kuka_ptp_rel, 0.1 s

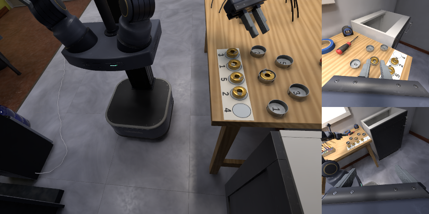R joints -26 -6 -9 113 32 57 116, 352 -42 1098, 18 78 -60, 93 -34 -17, 110. L joints 44 -2 -47 120 89 46 50, 213 619 947, 72 47 -51, 54 -84 0, 26. Torso joints 424. Camera 725 459 1284, -53 -22 -82, -17 97 -15

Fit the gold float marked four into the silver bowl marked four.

END
